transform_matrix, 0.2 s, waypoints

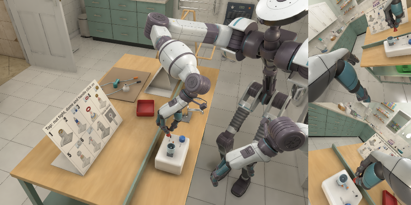R 726 -114 214, -2 -1 -100, 81 -59 -1, 1, tips 22 47 152, 34 68 154, 9 69 154. L 752 229 232, 0 0 -100, -83 56 0, 119, tips 22 14 152, 30 -130 154, 6 -130 154. Base. Camera 1320 396 985, -55 -56 -62, -72 70 0
right matrix: 0.591 0.807 -0.017 0.726 0.807 -0.591 -0.010 -0.114 -0.018 -0.008 -1.000 0.214; gripper: 0.001; thumb: 0.022 0.047 0.152; index: 0.034 0.068 0.154; middle: 0.009 0.069 0.154
left matrix: -0.560 -0.828 0.001 0.752 -0.828 0.560 0.004 0.229 -0.004 0.001 -1.000 0.232; gripper: 0.119; thumb: 0.022 0.014 0.152; index: 0.030 -0.130 0.154; middle: 0.006 -0.130 0.154
base: 0.000 0.000 0.000

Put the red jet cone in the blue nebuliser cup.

right matrix: 0.532 0.847 -0.011 0.745 0.847 -0.532 -0.001 -0.074 -0.007 -0.009 -1.000 0.196; gripper: 0.000; thumb: 0.022 0.053 0.150; index: 0.033 0.065 0.153; middle: 0.009 0.067 0.153
left matrix: -0.557 -0.831 0.002 0.753 -0.831 0.557 0.005 0.229 -0.005 0.002 -1.000 0.231
base: -0.001 0.000 0.000
